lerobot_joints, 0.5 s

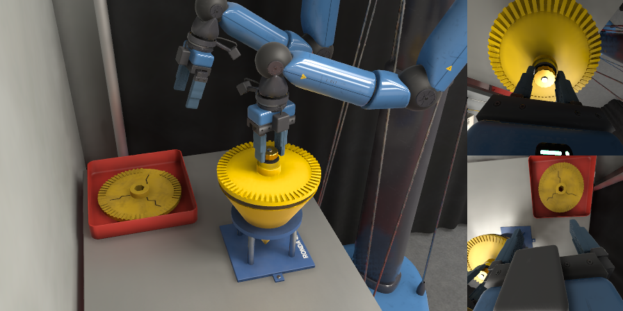R joints 28 -6 130 0 -105 0, 392 -385 359, 29 -16 -95, -48 -88 0, 94. L joints -47 18 91 0 -109 118, 393 -122 299, 0 1 -100, -95 33 0, 43. Torso joints 842. Base. Camera 1176 433 941, -63 -53 -56, -65 76 0
{"right_j1.pos": 28.4, "right_j2.pos": -5.9, "right_j3.pos": 130.3, "right_j4.pos": -0.1, "right_j5.pos": -105.4, "right_j6.pos": 0.0, "right_grip.pos": 100, "left_j1.pos": -47.2, "left_j2.pos": 18.3, "left_j3.pos": 90.9, "left_j4.pos": -0.2, "left_j5.pos": -109.4, "left_j6.pos": 118.2, "left_grip.pos": 46, "t1.pos": 842.1, "forward.pos": 0.0, "left.pos": 0.0, "turn_left.pos": 0.0}

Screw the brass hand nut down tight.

{"right_j1.pos": 28.4, "right_j2.pos": -6.0, "right_j3.pos": 130.4, "right_j4.pos": -0.1, "right_j5.pos": -105.4, "right_j6.pos": 0.0, "right_grip.pos": 100, "left_j1.pos": -47.2, "left_j2.pos": 18.1, "left_j3.pos": 91.2, "left_j4.pos": -0.3, "left_j5.pos": -109.2, "left_j6.pos": 106.6, "left_grip.pos": 0, "t1.pos": 842.1, "forward.pos": 0.0, "left.pos": 0.0, "turn_left.pos": 0.0}
